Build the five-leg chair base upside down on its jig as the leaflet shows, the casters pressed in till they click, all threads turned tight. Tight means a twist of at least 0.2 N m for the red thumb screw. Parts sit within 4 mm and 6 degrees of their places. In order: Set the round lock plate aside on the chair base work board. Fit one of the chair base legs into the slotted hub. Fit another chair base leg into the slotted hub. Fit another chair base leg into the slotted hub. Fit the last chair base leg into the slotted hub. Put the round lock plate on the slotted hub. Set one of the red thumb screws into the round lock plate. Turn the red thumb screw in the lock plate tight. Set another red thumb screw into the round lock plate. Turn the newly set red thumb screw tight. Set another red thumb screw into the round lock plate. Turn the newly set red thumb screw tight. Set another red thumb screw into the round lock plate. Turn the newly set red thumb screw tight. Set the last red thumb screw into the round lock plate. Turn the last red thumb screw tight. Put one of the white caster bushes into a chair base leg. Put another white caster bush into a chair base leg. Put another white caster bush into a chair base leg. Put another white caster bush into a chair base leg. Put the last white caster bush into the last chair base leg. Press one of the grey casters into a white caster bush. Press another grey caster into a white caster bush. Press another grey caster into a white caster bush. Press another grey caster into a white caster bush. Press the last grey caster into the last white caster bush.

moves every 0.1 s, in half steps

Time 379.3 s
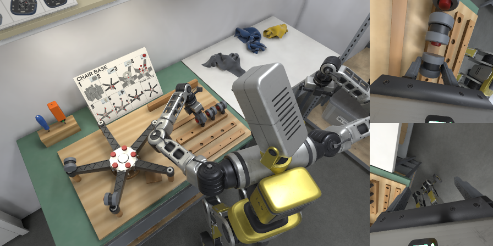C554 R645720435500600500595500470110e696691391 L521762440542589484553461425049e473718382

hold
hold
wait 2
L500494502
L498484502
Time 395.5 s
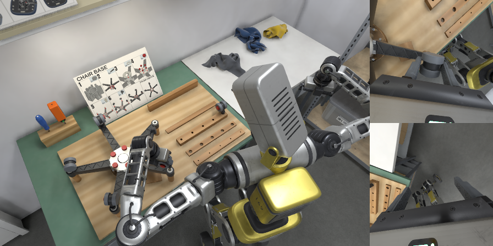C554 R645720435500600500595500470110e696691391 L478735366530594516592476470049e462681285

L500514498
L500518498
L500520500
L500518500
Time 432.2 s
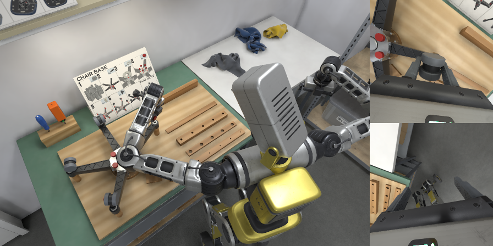C554 R645720435500600500595500470110e696691391 L458737426479597511558504581049e450699352

L500498496479498506500
L500498498481498504500
L500500500490500503500
L500500500496500502500
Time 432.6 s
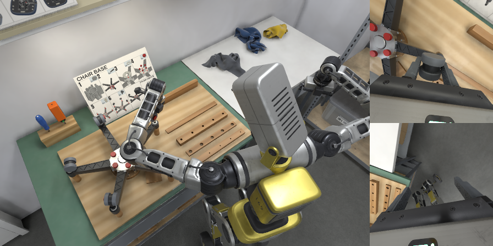C554 R645720435500600500595500470110e696691391 L458737426476597499557515581049e452698358

hold
hold
L500502498
L500506498
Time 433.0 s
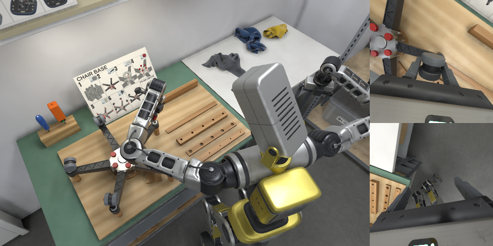C554 R645720435500600500595500470110e696691391 L458737425476597498557516581049e452698358

L500510500
L502514500
L502520500
L500524500
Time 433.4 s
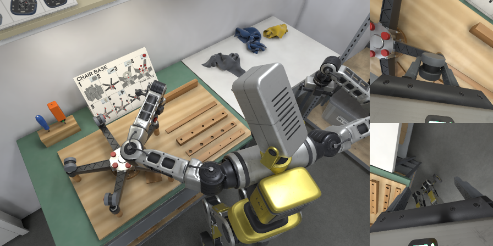C554 R645720435500600500595500470110e696691391 L458741425476597498557516581049e452700358

L500520500
L500514500
L498512500
L498514500
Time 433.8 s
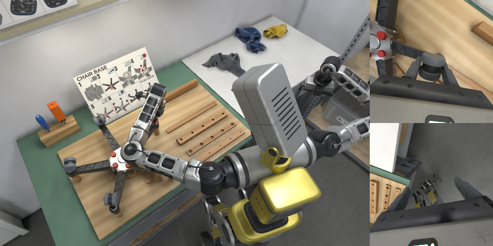C554 R645720435500600500595500470110e696691391 L458744425476597498557516581049e452701358

L498514500
L498518500498500500500
L498522500
L498524500
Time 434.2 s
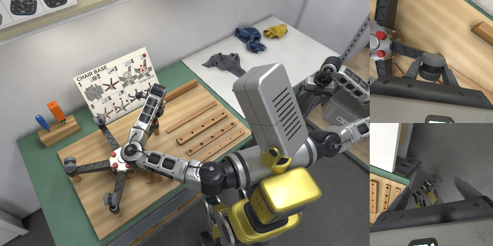C554 R645720435499600500595501470110e696691391 L458744425476597499557515581049e452702357

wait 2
L500516500
L500508500
L500502500
L502496500
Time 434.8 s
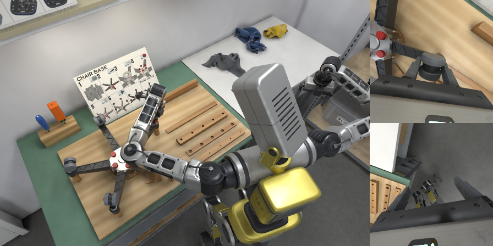C554 R645720435500600500595500470110e696692391 L458744425476597499557515581049e452702357

L502494500
L502490500
hold
hold
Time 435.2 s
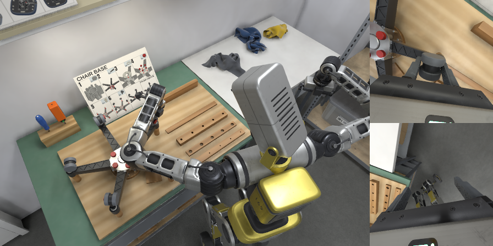C554 R645720435500600500595500470110e696691391 L458744425477597499557515581049e452702357

hold
L504496500
L504502500498500502516
hold
hold
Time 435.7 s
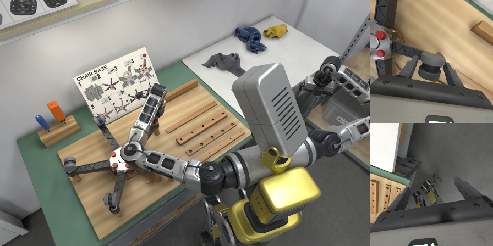C554 R645720435500600500595500470110e696691391 L458744425476597499557515581065e452702357

hold
L498500500
L500492500
L500478500
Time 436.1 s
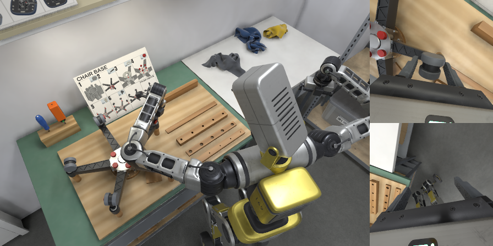C554 R645720435500600500595500470110e696691391 L458743425476597498557516581065e452701358

L500458500
L502442504e501464508
Re500500498 L512430532498506498500e512442534
L525428561496512496500e531430562
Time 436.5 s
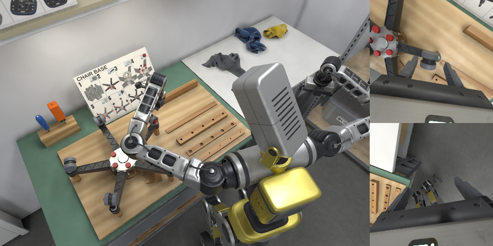C554 R645720435500600500595500470110e696691391 L460729430477597498560516579065e453694361

L540438589497518494500e551436582
L552450605497524492540
L571462603495528489540
L588472595495532487528
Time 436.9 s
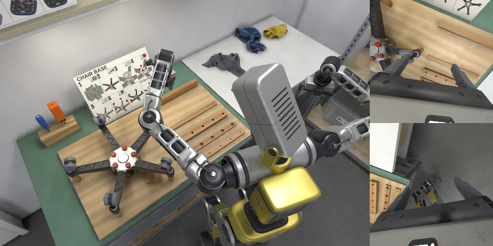C554 R645720435500600500595500470110e696691391 L473719452484599498574513566110e468683381

L607482569497538488500
L622492538499540488500
L627500500500538486500e522500517
L624506472499534488500e496494496
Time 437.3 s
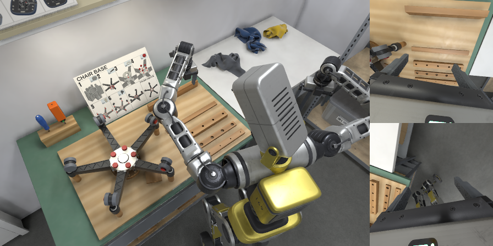C554 R645720435500600500595500470110e696691391 L500717457493600500591506541110e481681391

L606510454499528490500e487498492
L587514448499522490500e481510490
L564516451499516492500e483512490
L547516461500512496500
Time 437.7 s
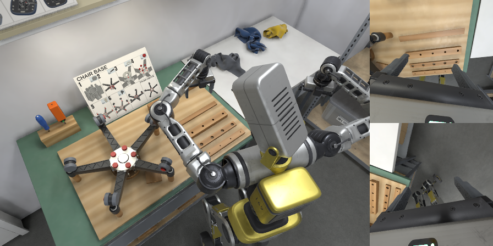C554 R645720435500600500595500470110e696691391 L517720446499600500596501526110e478682389

L527516475500506496500
L514514485
L505508493
L502502498
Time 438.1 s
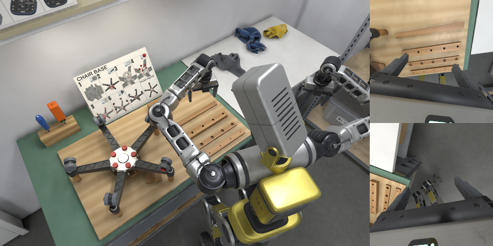C554 R645720435500600500595500470110e696692391 L520722444500600500597500525110e477684389

hold
L500500500500502500500
hold
hold
hold
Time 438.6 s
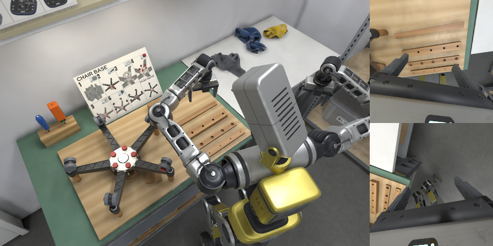C554 R645720435500600500595500470110e696692391 L521722444500600500597500524110e477684389

hold
hold
hold
hold
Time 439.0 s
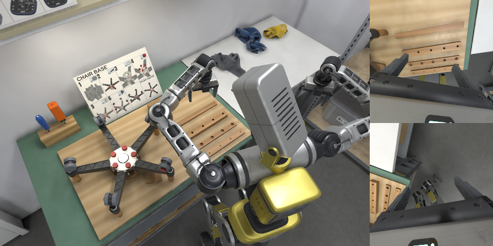C554 R645720435500600500595500470110e696692391 L520722444500600500597500524110e477684389

hold
hold
hold
hold
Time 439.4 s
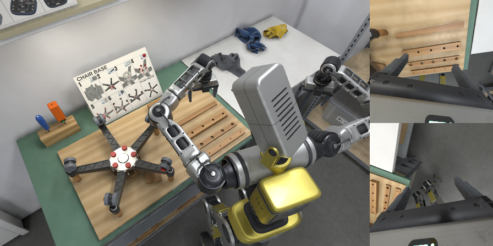C554 R645720435500600500595500470110e696692391 L520722444500600500597500524110e477684389

done
